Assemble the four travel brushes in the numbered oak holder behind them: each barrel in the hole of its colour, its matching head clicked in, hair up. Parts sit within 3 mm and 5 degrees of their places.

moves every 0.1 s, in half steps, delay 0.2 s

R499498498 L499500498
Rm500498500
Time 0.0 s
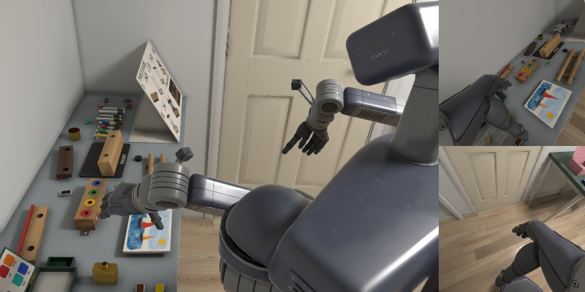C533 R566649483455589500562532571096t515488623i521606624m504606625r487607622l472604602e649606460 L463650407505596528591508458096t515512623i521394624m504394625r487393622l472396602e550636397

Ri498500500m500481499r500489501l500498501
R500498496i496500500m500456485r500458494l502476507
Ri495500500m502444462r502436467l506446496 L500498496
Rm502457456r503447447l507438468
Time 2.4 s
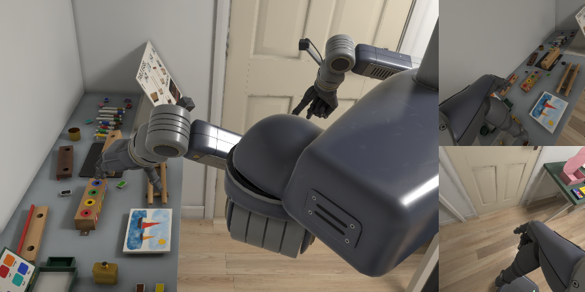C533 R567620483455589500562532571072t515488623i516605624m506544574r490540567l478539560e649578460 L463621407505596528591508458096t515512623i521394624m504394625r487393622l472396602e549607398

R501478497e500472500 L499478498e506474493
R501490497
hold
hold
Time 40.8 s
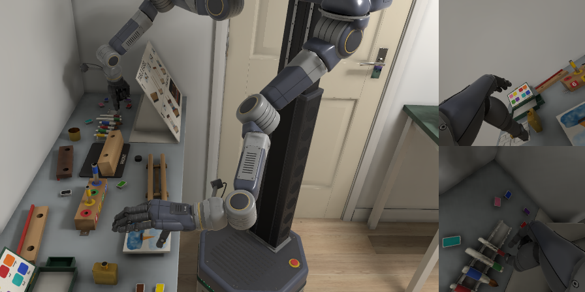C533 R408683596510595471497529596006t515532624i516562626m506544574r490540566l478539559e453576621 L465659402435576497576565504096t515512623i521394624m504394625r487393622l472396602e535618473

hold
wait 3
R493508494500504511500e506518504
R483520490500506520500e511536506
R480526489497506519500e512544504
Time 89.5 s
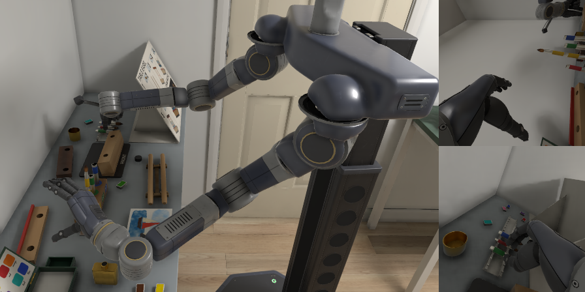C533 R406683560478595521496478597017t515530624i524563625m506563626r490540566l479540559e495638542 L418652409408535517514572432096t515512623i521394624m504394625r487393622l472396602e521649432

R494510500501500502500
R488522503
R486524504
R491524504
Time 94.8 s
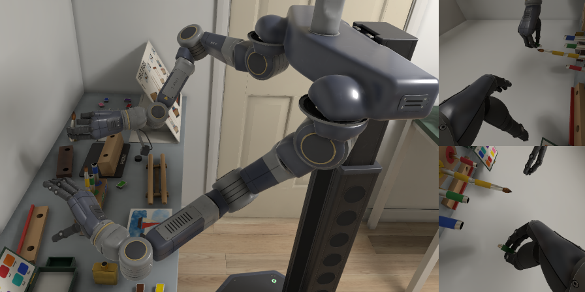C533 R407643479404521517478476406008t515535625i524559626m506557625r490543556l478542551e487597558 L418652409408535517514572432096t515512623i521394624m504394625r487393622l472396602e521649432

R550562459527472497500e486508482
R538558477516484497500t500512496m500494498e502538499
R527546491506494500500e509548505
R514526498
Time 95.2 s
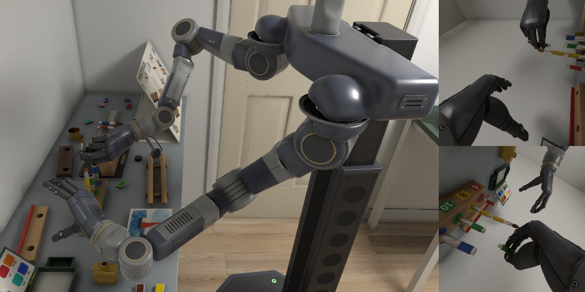C533 R419656466402522497504502400008t515535625i524559626m506557625r490543556l478542551e483597554 L418652408408535517514572432096t515512623i521394624m504394625r487393622l472396602e521649432

hold
hold
hold
hold
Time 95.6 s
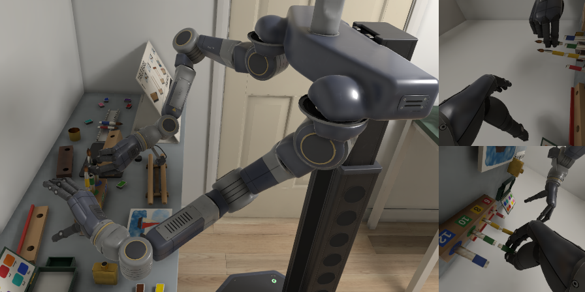C533 R421661465403522496505503400008t514535624i524558626m506558626r490543556l478542551e484600555 L418652409408535517514572432096t515512623i521394624m504394625r487393622l472396602e521649432

hold
R500496500
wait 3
R499506498496500500500
R499514498494500500500
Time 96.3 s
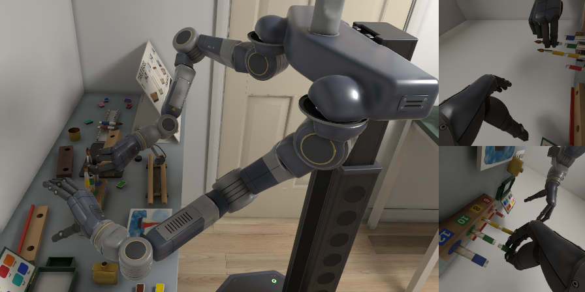C533 R421660466403522496505503400008t514535624i524558626m506558626r490543556l478542551e484600555 L418652408408535517514572432096t515512623i521394624m504394625r487393622l472396602e521649432

R502516499496500502500
R502514499498500501500
R502508499
hold
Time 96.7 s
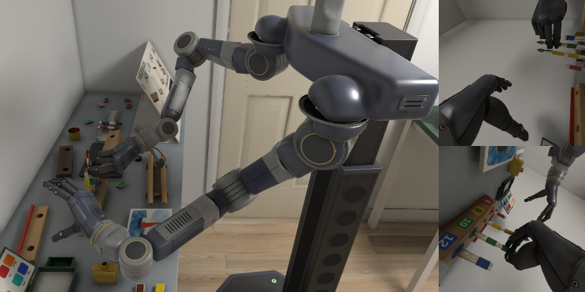C533 R420663465402521495505500400008t514535624i524558626m506558626r490543556l478542551e485604555 L418652409408535517514572432096t515512623i521394624m504394625r487393622l472396602e521649432

hold
R501506502t504515496i499493498m499491496
R499508503t505523491i498490496m499487493l500500501
R499510503t506526490i498488496m499486493
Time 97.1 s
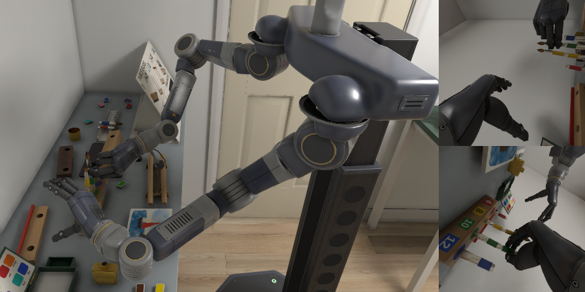C533 R420663465402521496505500400008t513535624i523558625m506558626r490543556l478542551e485605555 L418652408408535517514572432096t515512623i521394624m504394625r487393622l472396602e521649432

R500512504t506526489i498488495m500485492e509516505
R500512504e514524507
R498514505e513524505
hold
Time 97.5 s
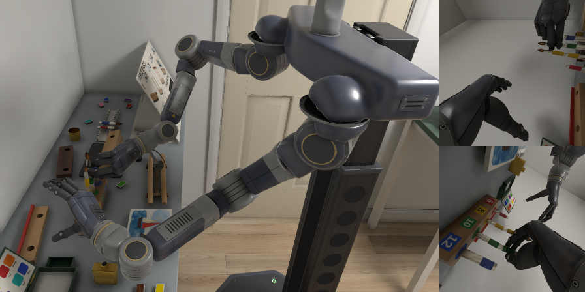C533 R420664466402521495505500400007t512536624i523557626m506558626r490543556l478542551e486607556 L418652408408535517514572432096t515512623i521394624m504394625r487393622l472396602e521649432

hold
Rt508525490i498487495l500500499
hold
hold
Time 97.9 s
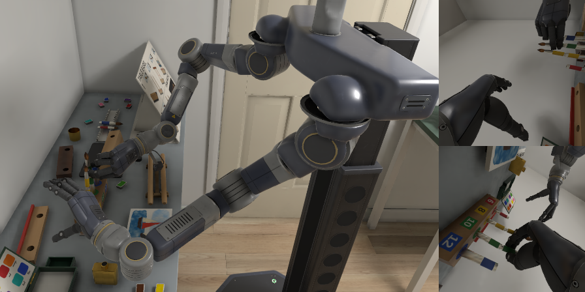C533 R419664466402520495505499400006t512536624i523557625m508558626r490543556l478542551e488609556 L418652408408535517514572432096t515512623i521394624m504394625r487393622l472396602e521649431

R503508503
R506504500t507519493i498491497m498488494
Rt502507498i499497499m499496498
Rt499499500i500501500m500501500
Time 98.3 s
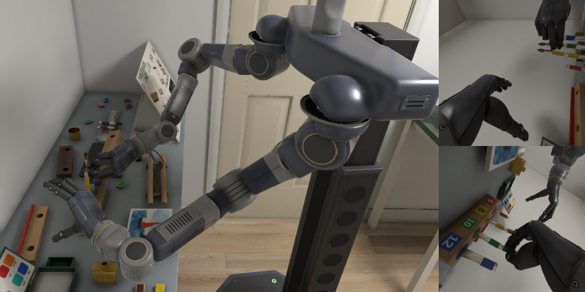C533 R419664466402521495505499400007t513536624i524557625m508558626r490543556l478542550e488609556 L418652408408535517514572432096t515512623i521394624m504394625r487393622l472396602e521649431

Rt500498500i500502500m500502500
Rt500497500i500503500m500503500
Rt501496500i500504500m500504500
Rt501496500i500504500m499505499r500498504l501498502
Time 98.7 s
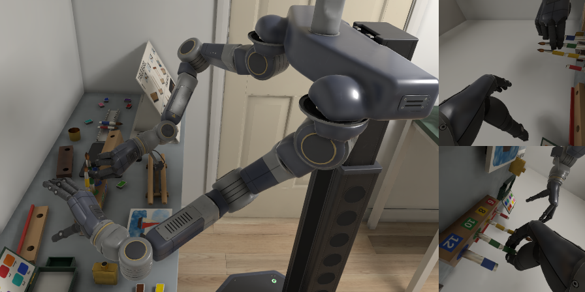C533 R420665466402521495505500400011t512534624i524559626m508560626r490543556l478542550e488609557 L418652409408535517514572432096t515512623i521394624m504394625r487393622l472396602e521649432

R504496498t502498500i500502500m499502499r500499504l501498505
Rt502499500r500498507
Rm499499500
R504496500t501500500r500500504l501500505
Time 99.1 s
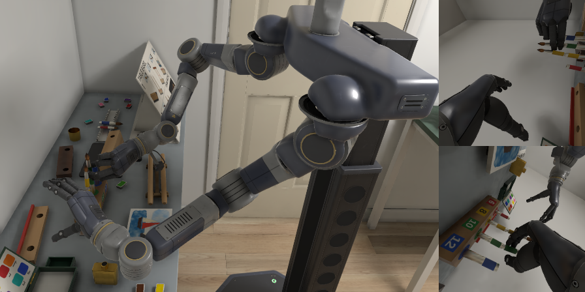C533 R420665466402522495505500400019t513530624i524563626m508565625r490541559l478540552e488609557 L418652409408535517514572432096t515512623i521394624m504394625r487393622l472396602e521649432

R520482502r500500502
R540466507498502501500r500500502
R556448520487512501500r500500502l500500501
R564436538476524499500i500499500r500500502e546502542
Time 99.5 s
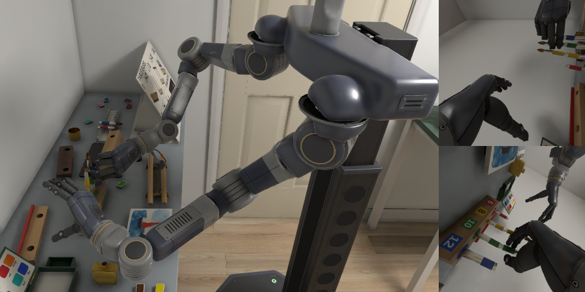C533 R421663466402522496505500400018t515530624i523563626m507564625r490541564l479539558e489608558 L418652408408535517514572432096t515512623i521394624m504394625r487393622l472396602e521649432

R555442559467532499500t501506499i500497499m500497499r500499500e562518545
R537456573463536500500t500502500i500498500m500498500r500499500e574534543
R520470578461538501500t501507498i500496499m499496499r500500499l500500499e577544533
R506482576459538500500t500498500i500501500m500501500r500500501l500500501e569546521
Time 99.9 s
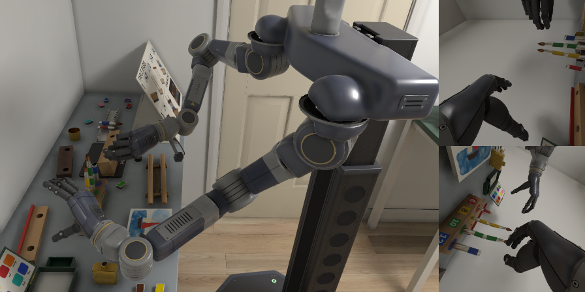C533 R435650477403523510485480403014t515533624i523562625m507562625r490540566l479539559e503610569 L418652408408535518514572432096t515512623i521394624m504394625r487393622l472396602e521649432

R497492571459538500500i500501500m500501500e560550509
R492496568459538500500m500501501r500500501l500500501e552550500
R488500566460538502500t500499501e544550492
R487502562460538502500
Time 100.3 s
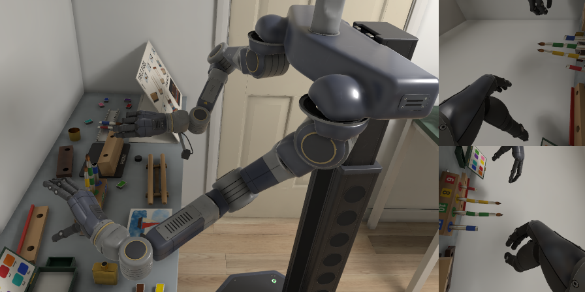C533 R436647495409530529460452422014t515533623i523561625m506562625r490540566l478539560e517620572 L418652409408535517514572432096t515512623i521394624m504394625r487393622l472396602e521649432

R484504559460538502500
R483506557460538502500
R482508555460538502500
R480510556460538502500
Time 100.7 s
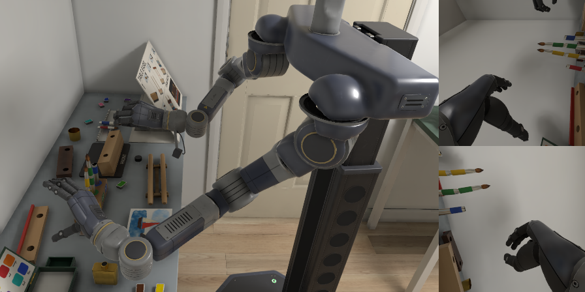C533 R433648508418539542444433451014t515532624i523562625m506562626r490540566l478539560e524629569 L418652409408535517514572432096t515512623i521394624m504394625r487393622l472396602e521649432

R479510554460538502500
R479512554460538502500
R479512552460538504500e496542458
R479514552462538503500
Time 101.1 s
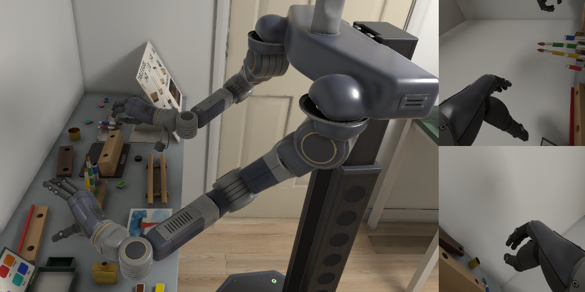C533 R429651521431553549436423492014t515532624i523562625m506562626r490540566l478539560e528640562 L418652409408535517514572432096t515512623i521394624m504394625r487393622l472396602e521649432

R477516553462540503500
R476518556462540503500
R474520557461540501500e462512466
R472522557463540500500e449500476
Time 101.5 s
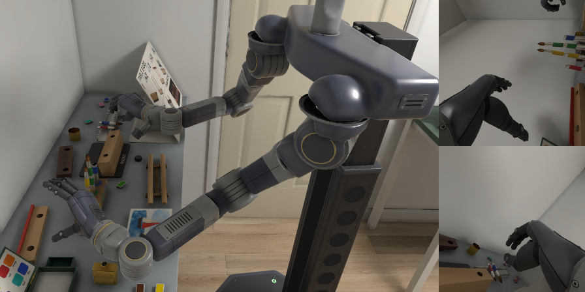C533 R424656534445567550442426534014t515532624i523562625m506562626r490540566l478539560e527649552 L418652409408535517514572432096t515512623i521394624m504394625r487393622l472396602e521649432

R471524560466542501500e444494480
R468528563466544501500e440486482
R466536564465544499500e437478485
R462544566467542499500e435472486
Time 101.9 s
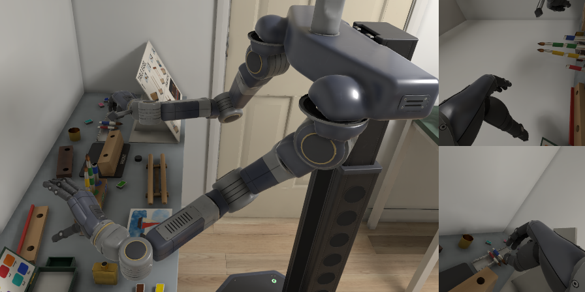C533 R418662547459580544459441570014t515532624i523562625m506562626r490540566l478539560e517650546 L418652408408535517514572432096t515512623i521394624m504394625r487393622l472396602e521649432

R462554564471540499500e435470484
R462560559475536497500e438466482
R472556542482524499500
R484544524491512499500
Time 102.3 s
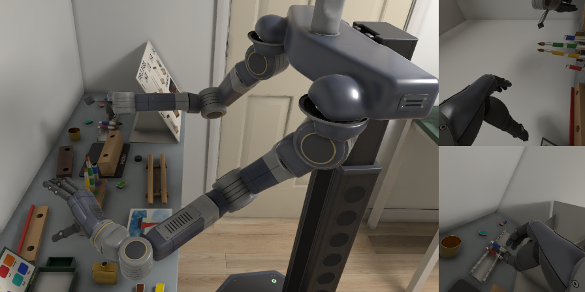C533 R410673561473590533485462591014t515532624i523562625m506562626r490540566l478539560e503645542 L418652409408535517514572432096t515512623i521394624m504394625r487393622l472396602e521649432

R496524510
hold
hold
hold
